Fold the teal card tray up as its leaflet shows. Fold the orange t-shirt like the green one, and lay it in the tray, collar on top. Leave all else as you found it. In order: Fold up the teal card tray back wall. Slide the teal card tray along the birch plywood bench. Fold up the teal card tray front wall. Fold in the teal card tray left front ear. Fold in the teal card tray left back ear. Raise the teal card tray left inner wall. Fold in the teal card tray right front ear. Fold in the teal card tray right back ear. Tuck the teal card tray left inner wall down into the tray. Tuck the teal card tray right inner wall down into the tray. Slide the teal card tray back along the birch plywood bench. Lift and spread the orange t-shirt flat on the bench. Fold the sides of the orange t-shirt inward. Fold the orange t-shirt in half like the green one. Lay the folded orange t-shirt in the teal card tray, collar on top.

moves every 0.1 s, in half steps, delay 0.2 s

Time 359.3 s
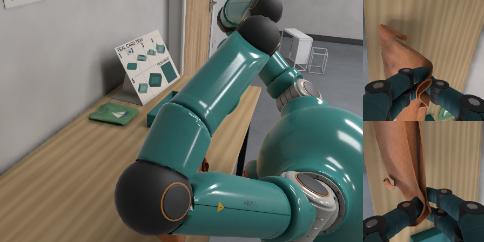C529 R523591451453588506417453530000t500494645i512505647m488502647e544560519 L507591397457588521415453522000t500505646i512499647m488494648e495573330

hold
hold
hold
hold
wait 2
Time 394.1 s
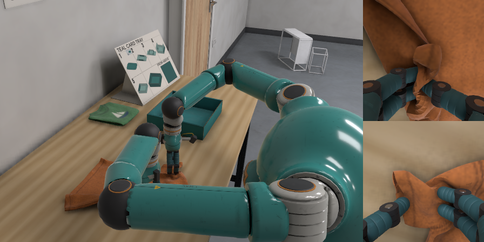C529 R499686494500600500509500400032t500475645i512524646m488524647e551614548 L482685448499600500563501578000t500504641i512492645m488492645e477619375

Ri500502501
Rt500499500
Rt500502500i500499501m500498500
R500508500t500509498i500494499m500494499
R500508498t500519493i500487496m500486496
Rt500528487i500478492m500478492
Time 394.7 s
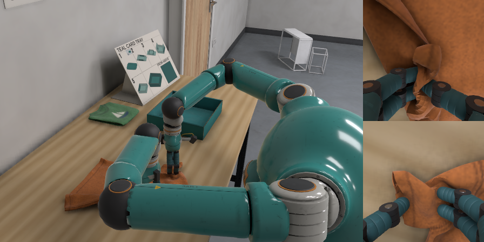C529 R499686494500600500509500400031t500475645i512523646m488523646e551614547 L482685448499600500563501578000t500504641i512492645m488492645e477619375

R502506498t500526486i500478491m500478491
R501502496t500518491i500483494m500483493
R501500496t500514494m500485495
R500500498t500514493i500486495
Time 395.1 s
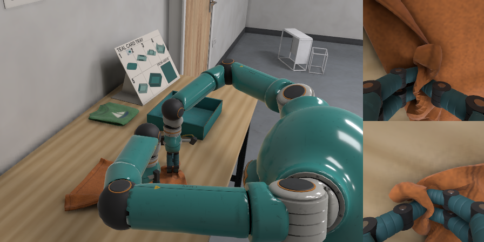C529 R499687493500600500509500400000t500495638i512509641m488509642e550615547 L482685448499600500563501578000t500504641i512492645m488492645e477619375

R501500496t500516492i500485494m500484493
Rt500517491i500484493m500483492
R501502496
R501502496t500518490i500484493m500482492
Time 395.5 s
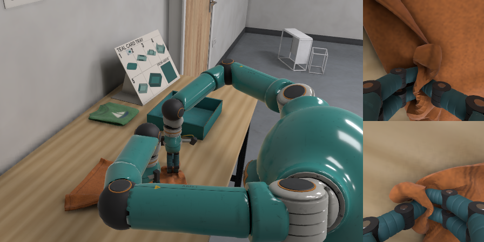C529 R499687493500600500509500400000t500495639i512508643m488509643e550615547 L482685448499600500563501578000t500504641i512492645m488492645e477619375

R501502496
Ri500483492
Rt500519489i500482492m500481491
hold
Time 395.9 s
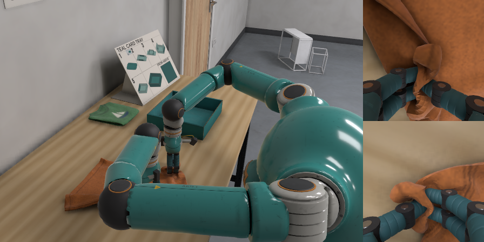C529 R499687492500600500509500400000t500495640i512508644m488508644e549615547 L482685448499600500563501578000t500504641i512492645m488492645e477619375

hold
Ri500482491
Rt500520488m500481490
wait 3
L500494500t500484491i500516492m500516492
L500490502t500487493i500514494m500513494
L501492504t500492496i500509496m500509496
L503496506t500504502i500499500m500499500
L505498507t500513504i500492501m500492501
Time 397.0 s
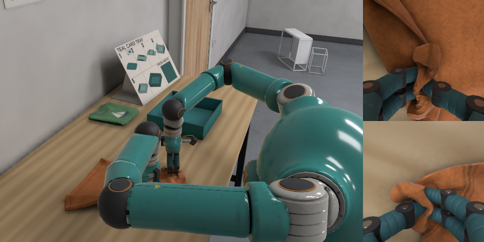C529 R499686492500600500509500400000t500495641i512508644m488508645e549615547 L482684449499600500563501578000t500505641i512492645m488492645e477618375

L505500507t500513504m500492501
L503500506t500516503i500489501m500488501
L503498506t500507501i500494501m500494501
L505498507t500507501i500493501m500493501
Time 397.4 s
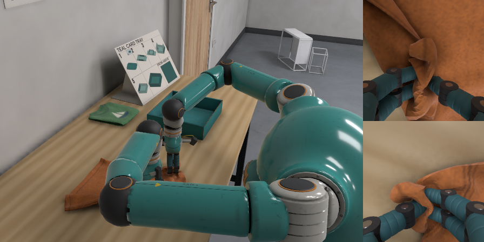C529 R499686492500600500509500400000t500495641i512508644m488508645e549615547 L483683450499600500563501578013t500516645i512485646m488485646e477618376

L505498507t500503500
L505494511t500504500i500495500m500496500
L508488515m500497500
L510486515t500503500i500497500m500497500
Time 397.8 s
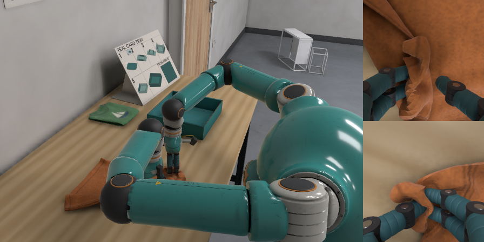C529 R499686492500600500509500400000t500495641i512508644m488508645e549615547 L484683451499600500563501578028t500524646i512478647m488478647e477618378

L506484515t500503500i500497500m500496500
L495474509t500503500i500497500m500496500
L485464504t500503500i500496500
L482458502t500504500i500496500m500497500
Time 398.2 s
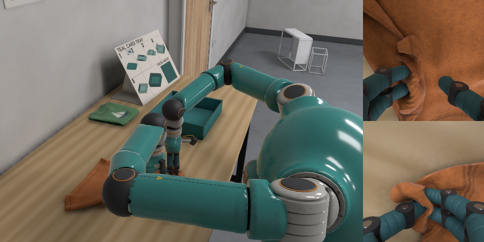C529 R499686492500600500509500400000t500495641i512508644m488508645e549615547 L486679455499600500563501578035t500527646i512474647m488474647e478617381

L478460501t500503500
L457474492500498502500m500498500
L436486483502496502500
L426492480502496502500
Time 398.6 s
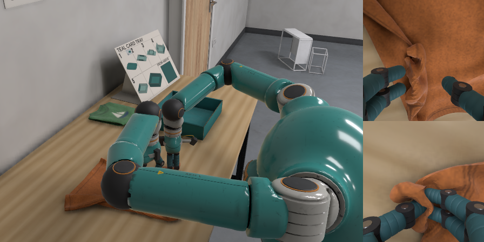C529 R499686492500600500509500400000t500495641i512508644m488508645e549615547 L481671455499600500563501578043t500531646i512471647m488471647e477612381

L426494480501496504500
L426494480501496504500
L428494482501496504500
L428494482501494504500
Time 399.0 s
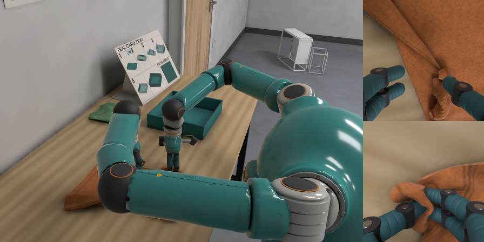C529 R499686492500600500509500400000t500495641i512508644m488508645e549615547 L465669451497600501560501580044t500531646i512470647m488470647e477611377

L426494480501494504500
L426494480501496504500
L426494480501496504500
L426494482501496506500
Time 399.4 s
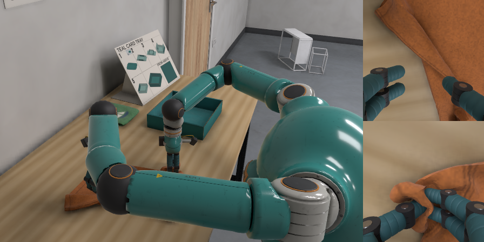C529 R499686492500600500509500400000t500495641i512508644m488508645e549615547 L449668447494600502557502582044t500531646i512470647m488470647e477610376

L428494482501496506500
L428494480501494504500
L432494481501496504500
L457496490
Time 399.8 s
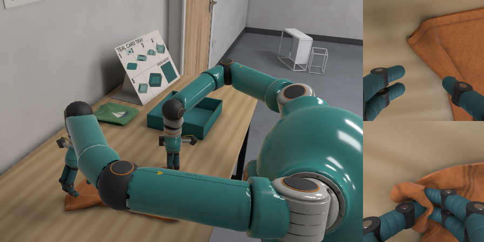C529 R499686492500600500509500400000t500495641i512508644m488508645e549615547 L433667443491600502555503584044t500531646i512470647m488470647e477609377

hold
hold
hold
L500506498510490497500t500498500i500501500m500501500
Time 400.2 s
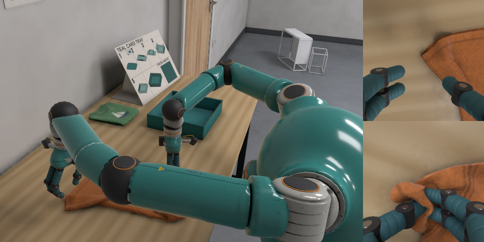C529 R499686492500600500509500400000t500495641i512508644m488508645e549615547 L425666441490599503554503584044t500531646i512470647m488470647e477609381

L503512496521482495500t500499500
L505514495525480493500t500494499i500504499m500504499
L504512497525480493500t500497500i500503500m500503500
L504514497523480493500t500493498i500506499m500506499
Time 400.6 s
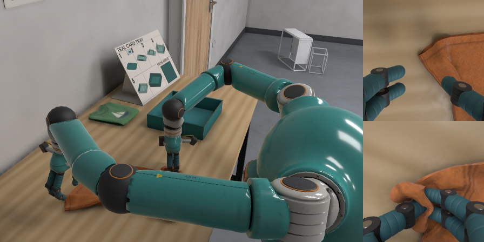C529 R499686492500600500509500400000t500495641i512508644m488508645e549615547 L426668441491599512546494589042t500530646i512471647m488471647e477611377

L504514497523480493500t500499500i500502500m500502500
L504514497525480491500t500495499i500504499m500503499
L504514497525482491500t500501501i500499500m500499500
L504514497523482493500t500497500i500502500m500502500
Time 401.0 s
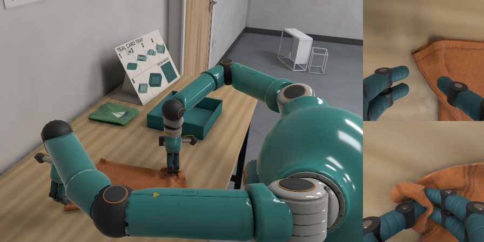C529 R499686492500600500509500400000t500495641i512508644m488508645e549615547 L427670440494596528531475592032t500525645i512475646m488475646e476615366

L504514497523480493500t500501501i500501501m500501501
L504516497525480493500t500496499i500503500m500503500
L504516497525480493500t500500501i500502500m500502500
L504514497523480493500t500495499i500503499m500503499
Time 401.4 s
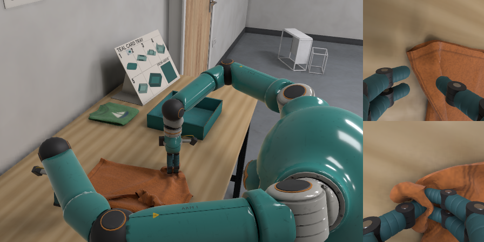C529 R499686492500600500509500400000t500495641i512508644m488508645e549615547 L428673440494590544516458589030t500524645i512476646m488476646e477621357

L504514497523480493500t500500501i500501500m500502500
L506516497523480493500t500496499i500503500m500503500
L506516497525480493500t500500501i500501501m500501501
L506514499525482493500t500495499i500503500m500502500
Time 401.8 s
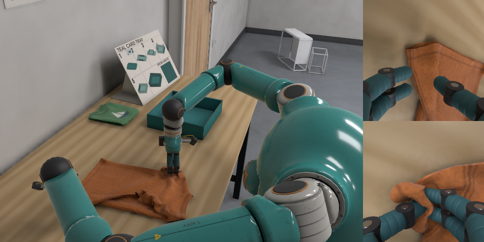C529 R499686492500600500509500400000t500495641i512508644m488508645e549615547 L429676439490581557500442582025t500521645i512479646m488479646e479627348

L504514499523482493500t500501500i500501500m500500501
L502516502
L499518504504496499500i500499500
L497518508
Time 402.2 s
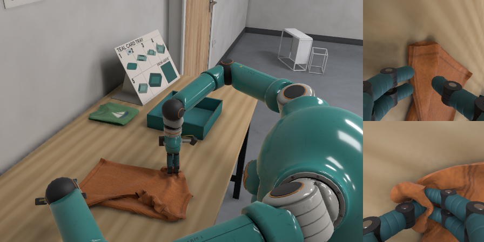C529 R499686492500600500509500400000t500495641i512508644m488508645e549615547 L430679439485571569486430570021t500519645i512481646m488480647e483633340

L497518506m500500499
L499516506
L499516506
hold
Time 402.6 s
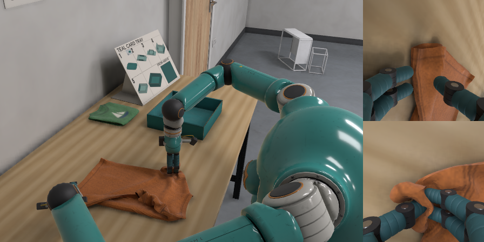C529 R499686492500600500509500400000t500495641i512508644m488508645e549615547 L429683440485571569486429569023t500521645i512480646m488480647e483635341

hold
L500502500
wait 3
L505500505
L513502510
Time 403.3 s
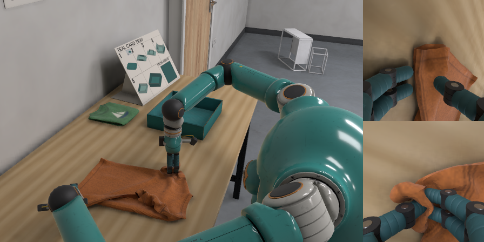C529 R499686492500600500509500400000t500495641i512508644m488508645e549615547 L429684441485571569486429569023t500521645i512480646m488480646e483636342

L517502510
L517502510
L509502511m500500501
L501502510
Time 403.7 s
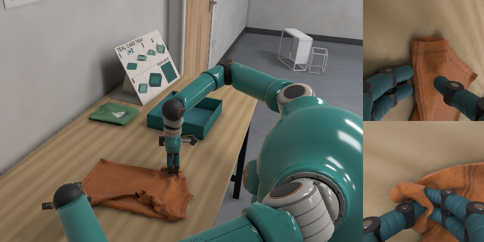C529 R499686492500600500509500400000t500495641i512508644m488508645e549615547 L432684443485571569486429569023t500521645i512480646m488480646e483636342

L496502512
L496502512
L496502512
L493502509
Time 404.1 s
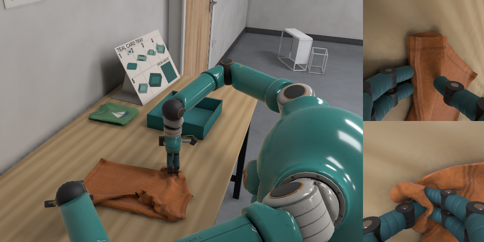C529 R499686492500600500509500400000t500495641i512508644m488508645e549615547 L433685445485571569486429569023t500521645i512480646m488481647e483636343

L493502509
L492502511i500500501m500499500
L492502511
L493502509
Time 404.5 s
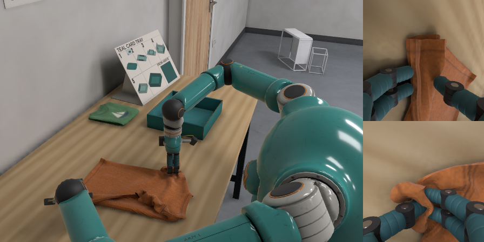C529 R499686492500600500509500400000t500495641i512508644m488508645e549615547 L432685447485571569486430569023t500521645i512480646m488481647e482637345

L495502505
hold
Li500499500m500498500
hold
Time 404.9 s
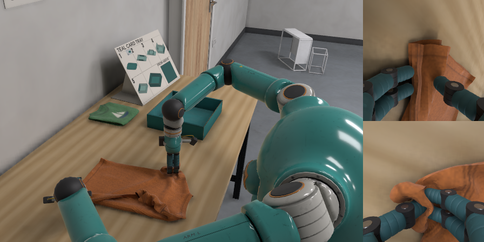C529 R499686492500600500509500400000t500495641i512508644m488508645e549615547 L431685449485571569485430569022t500521645i512481647m488481647e482637348

L498502502500500500500
L496502503490500499500
L495502505478500495500
L495500505473500494500i500499500
L497500506473500494500
L497502506473500494500m500500501
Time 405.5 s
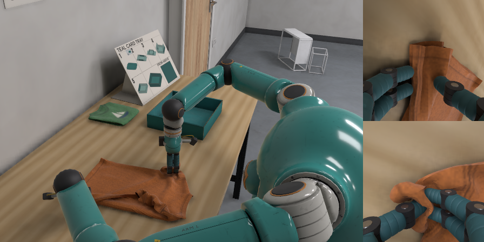C529 R499686492500600500509500400000t500495641i512508644m488508645e549615547 L430685449487578561484438576023t500521645i512480647m488480646e480634351

L497502506473500494500m500501500
L497502506473500494500
L499502506474498495500t500498501i500503500m500503500
L500502502480498497500t500491497i500508497m500508497
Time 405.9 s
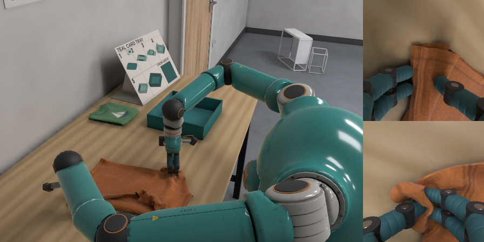C529 R499686492500600500509500400000t500495641i512508644m488508645e549615547 L430686450491589544482455588023t500521645i512480647m488480647e478628362

L500502498488500498500t500481492i500516494m500515494
L501502496t500472485i500523490m500523490
L501504494498500500500t500476486i500520491m500520491
L501502494t500483491i500516494m500516494
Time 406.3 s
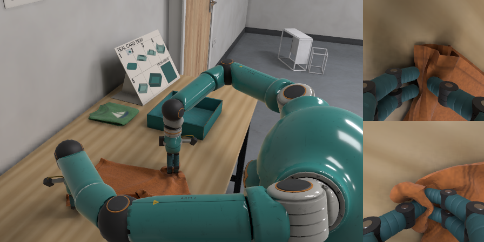C529 R499686492500600500509500400000t500495641i512508644m488508645e549615547 L430686450493594532481467592001t500508641i512490643m488490643e477625370

L501502496
L501502496t500482490i500515493m500516493
L501504494t500481489i500516492m500517492
hold
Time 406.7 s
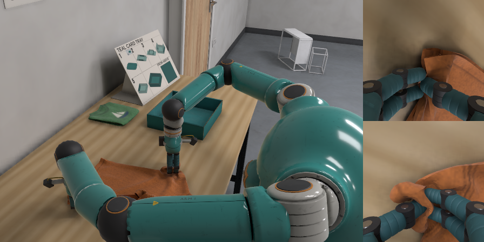C529 R499686492500600500509500400000t500495641i512508644m488508645e549615547 L430687449493595532481467592000t500505640i512495643m488494643e477625370

Li500517492
Lm500518491
L500500500t500480488
Li500517491
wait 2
Lm500519491
hold
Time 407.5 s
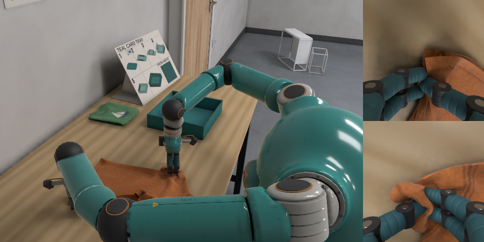C529 R499686492500600500509500400000t500495641i512508644m488508645e549615547 L430687448493594532481467592000t500505641i512495644m488494644e477625369

hold
L500490502493506505500t500479487
L502480502487512508500i500518490m500519490
L503476506485514510500
L501478508485514510500
L501480510486512512500
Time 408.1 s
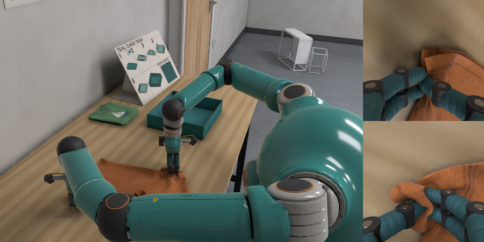C529 R499686492500600500509500400000t500495641i512508644m488508645e549615547 L430684448490596527487472595000t500505641i512495644m488494644e477623370

L503480510486512512500
L504480515485514510500
L502482516485514510500
L502488518484514512500
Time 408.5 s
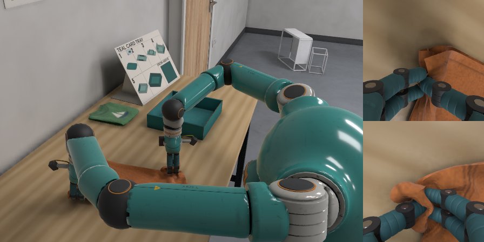C529 R499686492500600500509500400000t500495641i512508644m488508645e549615547 L431679450484597518499482598000t500505641i512495644m488494644e477618375

L503494521485514510500
L501500522487512510500
L501502524486512512500
L499506524484514512500
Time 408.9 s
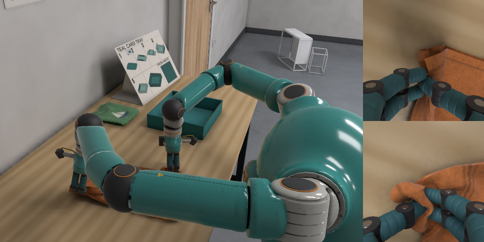C529 R499686492500600500509500400000t500495641i512508644m488508645e549615547 L431677454478597509510494599000t500504641i512496644m488494644e478615382

L499508524485514510500
L499510522487512510500
L499512520486512512500
L500516518486514512500
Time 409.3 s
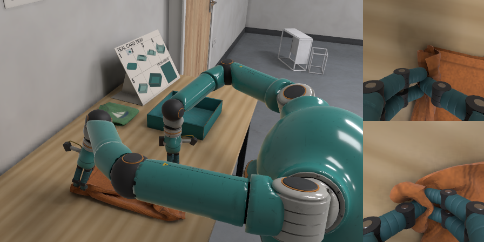C529 R499686492500600500509500400000t500495641i512508644m488508645e549615547 L431679459470595501520506598000t500504641i512496644m488494644e480615391

L500514516487514510500
L501510510491508507500
hold
hold
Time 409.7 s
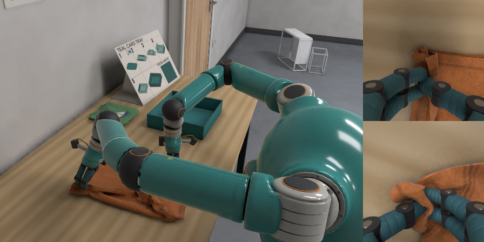C529 R499686492500600500509500400000t500495641i512508644m488508645e549615547 L431681463462593495529517594000t500504641i512496644m488494644e483616398

hold
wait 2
L500506500
L500512500t500481489i500516492m500518491
L500512502t500486493i500511495m500513494
